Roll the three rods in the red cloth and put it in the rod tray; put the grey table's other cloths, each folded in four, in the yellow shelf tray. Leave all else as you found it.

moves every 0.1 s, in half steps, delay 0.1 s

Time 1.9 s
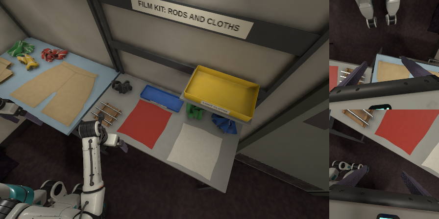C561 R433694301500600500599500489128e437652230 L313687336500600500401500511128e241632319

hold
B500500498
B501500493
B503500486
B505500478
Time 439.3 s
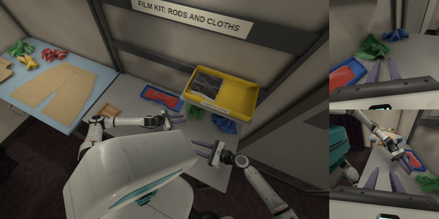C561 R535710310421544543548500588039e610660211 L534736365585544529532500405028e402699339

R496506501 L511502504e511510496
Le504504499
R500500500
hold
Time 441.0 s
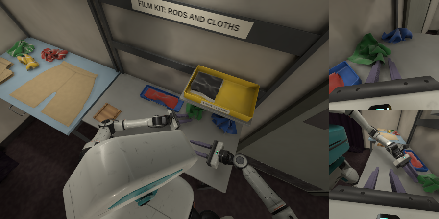C561 R534712310421542543548500588039e610661213 L546741368585543529532500405028e414708336

hold
L504498499500500500486
hold
L502500500
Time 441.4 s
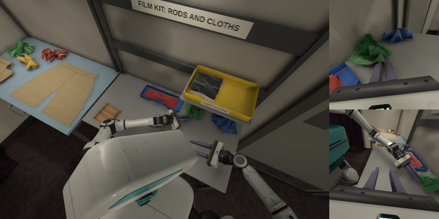C561 R534712310421542543548500588039e610661213 L547741368585543529532500405014e415708336

hold
L500500500500500500486
hold
hold
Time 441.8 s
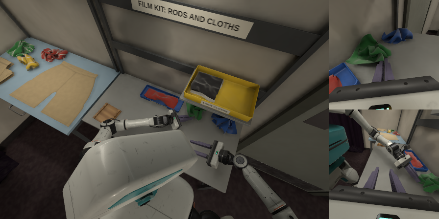C561 R534712310421542543548500588039e610661213 L547741368585543529532500405002e416708336

hold
hold
hold
L497498496500500502500
L493494493499500504500
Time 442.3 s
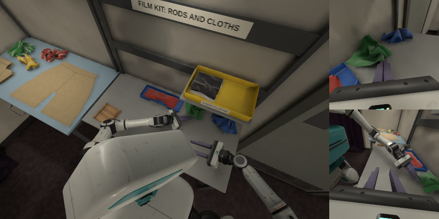C561 R534712310421542543548500588039e610661213 L547741368585543529532500405002e416708336

L488492492
L488494492499500504500
L488492490499500504500
L485490489497500507500
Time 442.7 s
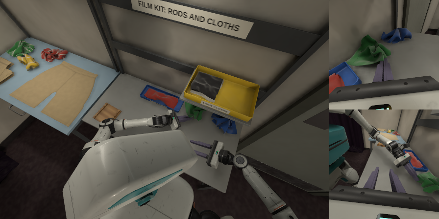C561 R534712310421542543548500588039e610661213 L545739366584546528532500405002e414707336

L481488487497500507500
L479488486497500507500
L476484484498500509500
L474482483496500511500
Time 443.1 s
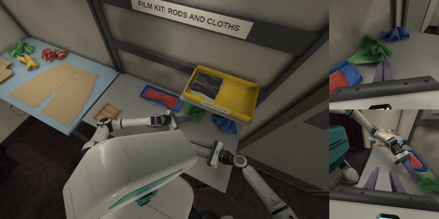C561 R534712310421542543548500588039e610661213 L541737364582550528532500405002e411705337

L470480482496500511500e483474516
L465478480496502513500
L461474477495504517500
L456472474492504522500
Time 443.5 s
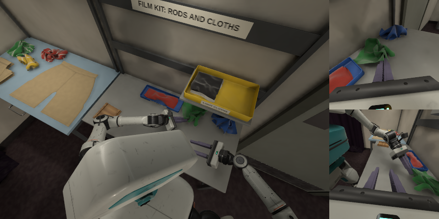C561 R534712310420542543548500588039e610661213 L535732360577558526532501405002e407700340

L451470471491506526500
L447468470491508528500
L441464471492508530500
L439460471490508533500
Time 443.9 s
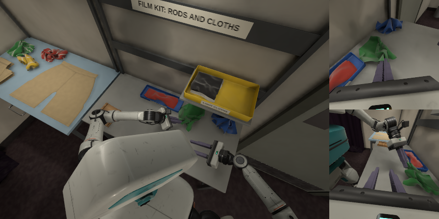C561 R534712310420542543548500588039e610661213 L524726353567572520528501404002e405690345

L440456475491508535500
L441450481493512536500
L444442487500530539500
L446434494507550537500
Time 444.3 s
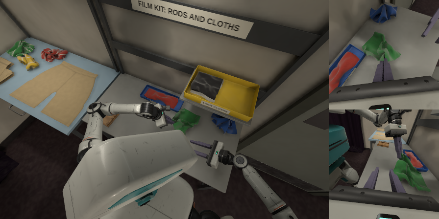C561 R534712310421542543548500588039e610661213 L510716348548587512521501402002e407679350

L449426500513562536500
L449420502517566535500e532422516
Re501494504 L454416503518568537500e531398512
Re500506498 L458414506518570537500e523374504
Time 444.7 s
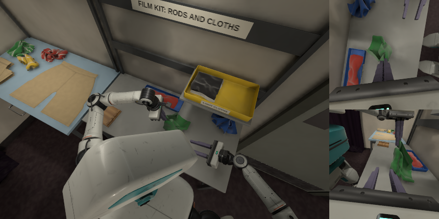C561 R534712310421542543548500588039e610661213 L499700348526597505477511403002e413664355

L465416509521570535500e516368491
L472416512528568529500e510374478
L478420513533570524500e496384468
L480422514538572519500e479392457
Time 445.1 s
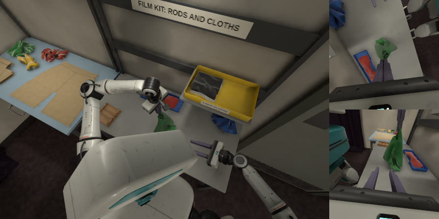C561 R534712310420542543548500588039e610661212 L491682350505599514429514431002e416636353

L485424515538570515500e471418459
L489430515536568515500e472456473
L493442514536564515500e476480484
L496454511535560511500e471492487
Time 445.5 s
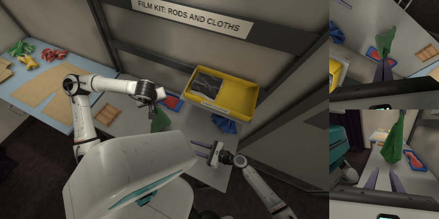C561 R534712310420542543548500588039e610661212 L487666353507592539403515481002e411619345

L500464508532554506500
L503472505530550498500
L503476505527546495500
L501480506525540493500
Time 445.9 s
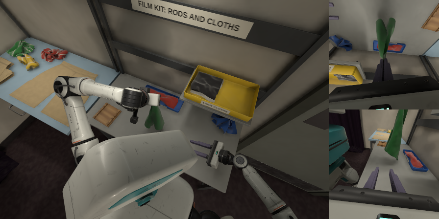C561 R534712310420542543548500588039e610661212 L487657354523580555404510526002e403620343

L503484504521536494500
L503488504519534494500
L501490504517530495500
L501492504515526495500
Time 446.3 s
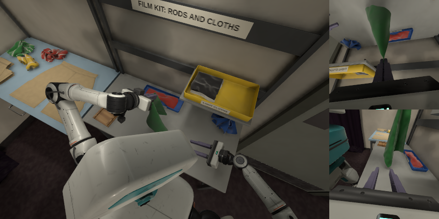C561 R534712310420542543548500588039e610661212 L487654355543569558416507554002e390627341

L502492502513522495500
L502496502511518496500
L500496502509516496500
L500498502510514498500
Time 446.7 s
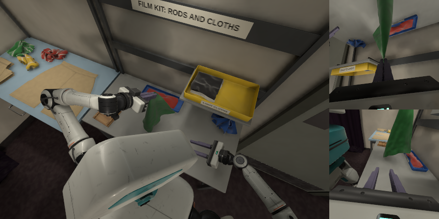C561 R534712310421542543548500588039e610661212 L488652356556561557427503568002e382634339

L500498502508514498500
L500498502505512497500
L500498500504506497500
hold
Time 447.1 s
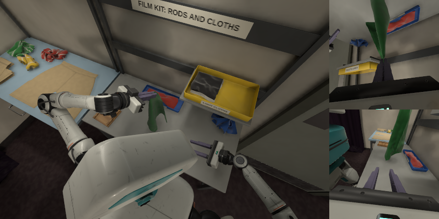C561 R534712310421542543548500588039e610661212 L488652356562556554434500575002e377639336

hold
hold
hold
hold
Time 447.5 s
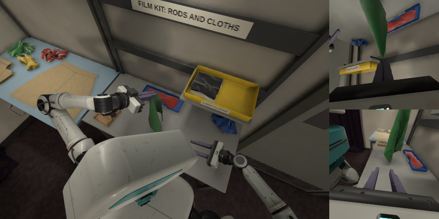C561 R534712310421542543548500588039e610661212 L488651356563556554435500576002e376639336

hold
hold
hold
hold
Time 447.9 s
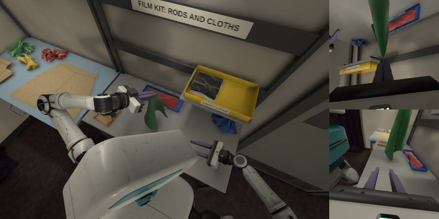C561 R534712310421542543548500588039e610661212 L488651356563556554435500576002e376639336

hold
hold
hold
hold
